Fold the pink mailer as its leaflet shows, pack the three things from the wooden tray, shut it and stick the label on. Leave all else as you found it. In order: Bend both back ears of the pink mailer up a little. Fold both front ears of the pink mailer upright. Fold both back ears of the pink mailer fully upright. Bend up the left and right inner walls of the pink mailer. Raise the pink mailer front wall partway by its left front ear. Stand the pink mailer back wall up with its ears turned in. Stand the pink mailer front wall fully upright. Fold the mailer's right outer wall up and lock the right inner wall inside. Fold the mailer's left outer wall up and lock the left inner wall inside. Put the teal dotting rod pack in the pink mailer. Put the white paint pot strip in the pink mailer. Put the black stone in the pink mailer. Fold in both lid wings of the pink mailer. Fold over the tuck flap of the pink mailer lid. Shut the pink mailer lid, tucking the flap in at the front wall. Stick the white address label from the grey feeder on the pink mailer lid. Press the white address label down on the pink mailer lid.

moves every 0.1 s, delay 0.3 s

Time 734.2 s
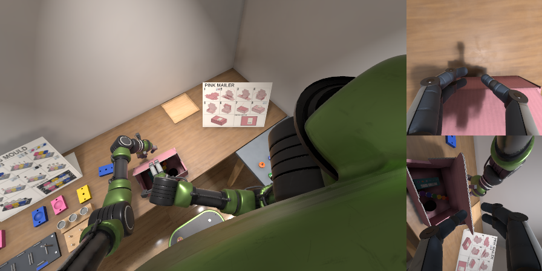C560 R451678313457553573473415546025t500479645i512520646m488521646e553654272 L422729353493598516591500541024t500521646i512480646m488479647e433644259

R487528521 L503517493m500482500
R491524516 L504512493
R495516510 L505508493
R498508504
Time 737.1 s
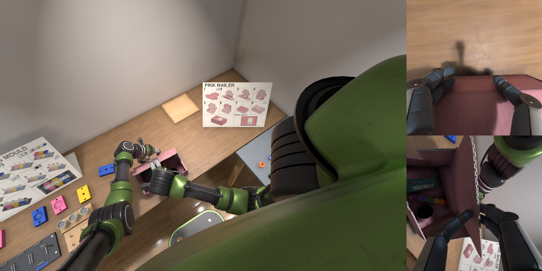C560 R445690322457553573473415546003t500489646i512508647m488509647e549655272 L423737350493599516591500541069t500544646i512457646m488458647e433644260

hold
Rt500525485
Rt500524486m500477488
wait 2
R502501497506500504500
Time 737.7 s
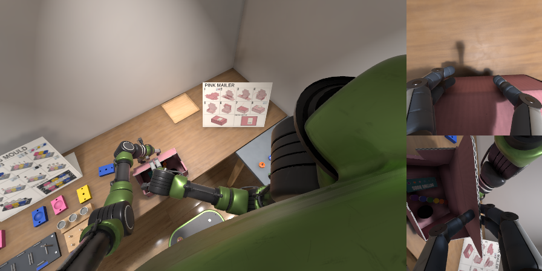C560 R446690322457553573473415546000t500493644i512508645m488507646e549655271 L423737350493599516591500541069t500544646i512457646m488458647e433644260

R503503496512500507500
R504505494517500510500
R504505494518500511500
R504506493518500511500
R504507493518500511500
R504509492518500511500m500476486
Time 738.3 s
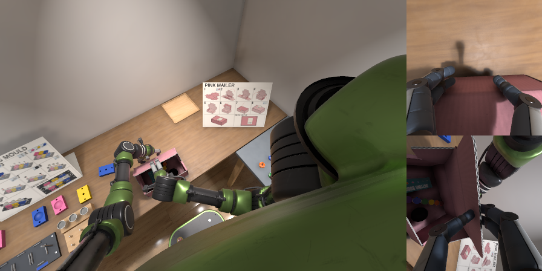C560 R446691322454543578478410537000t500493644i512508646m488507647e553654271 L423737350493599516591499541069t500544646i512457646m488458647e433644260

R505510492518500510500
R505511492518500510500t500523487i500478488m500475486
R504511492518499511500
R504512492518499511500
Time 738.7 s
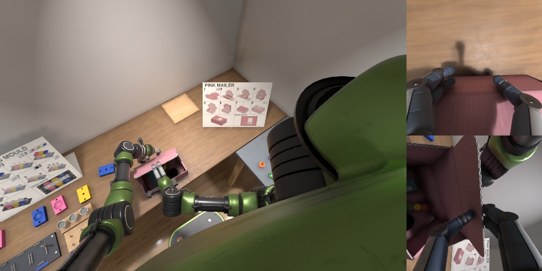C560 R447693320450519585490402517000t500494643i512509646m488508647e558654273 L423737350493599516591500541069t500544646i512457646m488458647e433644260

R503512493518499511500
R503511494518500511500 Lm500499499
R502511496518500511500
R501511498518500511500 Lt500501499
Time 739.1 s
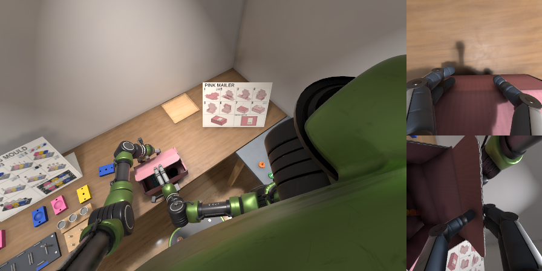C560 R448696318449496586502400496000t500494643i512509647m488508647e559653275 L423737350493598516591500541069t500544646i512457646m488458647e433644260

R500512499518499510500
R499515500513499508500
R498520502
R496523506t500521488i500476487m500474485
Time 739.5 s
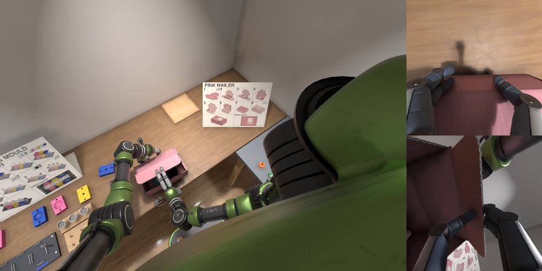C560 R449700316451472583514404476000t500494643i512509647m488508647e553654275 L423737350493599516591500541069t500544646i512457646m488457646e433644260

R494524510
R492522515 Lm500500501
R491519517
R493514513t500522487i500479489 Lt500501501
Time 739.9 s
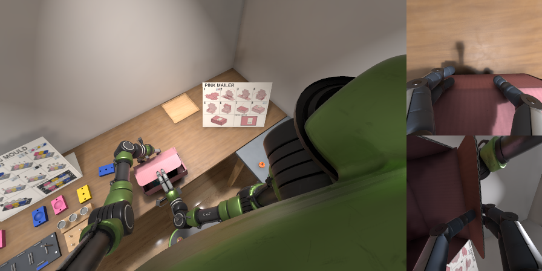C560 R449705317453459578521409465000t500495643i512509646m488508647e543655274 L423736351493598516591500541070t500544645i512457646m488457646e432644260

Lm500501500
Rt500525485i500482490m500477487
hold
L501501498m500501500
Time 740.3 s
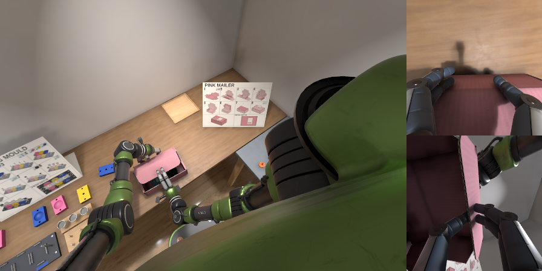C560 R446712321453459578521409464000t500492645i512506645m488507646e534655273 L423736351493598516591500541070t500544645i512457646m488456647e433643260

R499501502
Lm500502500
R500500500498501499500t500520489i500486493m500482491
R505494493492501495500t500507497i500495498m500493498 Lt500500499
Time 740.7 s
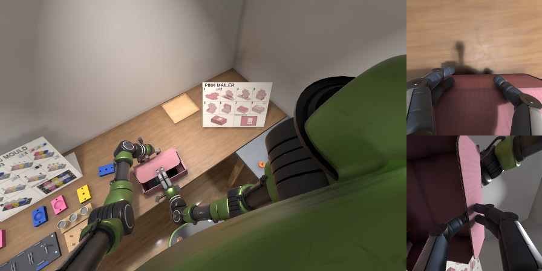C560 R446712322453458578521409464000t500492645i512507645m488507646e533655274 L423736351493598516591500540070t500544646i512457646m488456647e432643261

R509487485485501491500t500499500i500501500m500501500
R513479477479501488500t500498500i500502500m500502500
R515474473475501486500t500497500i500503500m500504500
R515471474474501485500t500496500i500504500m500504500
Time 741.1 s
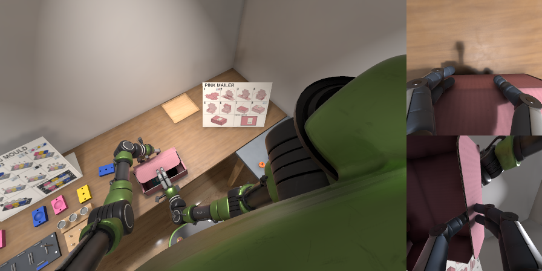C560 R446712321454460579520408466000t500491645i512507645m488507646e535655273 L423736351493598516591499541070t500544646i512457646m488457647e433643261

R512470478473500484500t500487500i500514501m500513500
R508470485473500484500t500481500i500520501m500519500
R503469491473500485500t500484500i500516501 Lt500500501
R500469498473500485500i500510501
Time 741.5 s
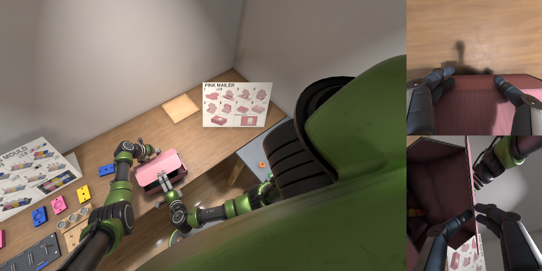C560 R451705313451490587505400491005t500488645i512510645m488510646e555654276 L423737350493599516591500540070t500544645i512457646m488457647e433644260

R497469502473500485500
R494470507473500485500
R492471511473500485500i500501500
R487477520474500486500 Lm500500499
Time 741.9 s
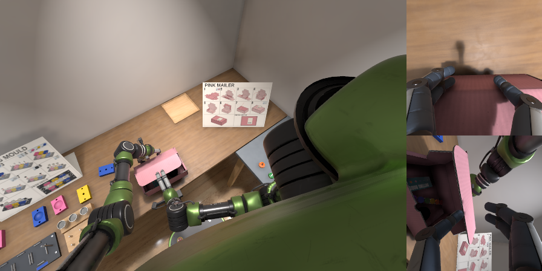C560 R453696310453527584487404523040t500471646i512527646m488528646e562653276 L423737351494599516591500540070t500544646i512457646m488458647e433644260

R481484531476500486500
R481491533481500489500 Lt500500499
R487496523 Lm500499500
hold
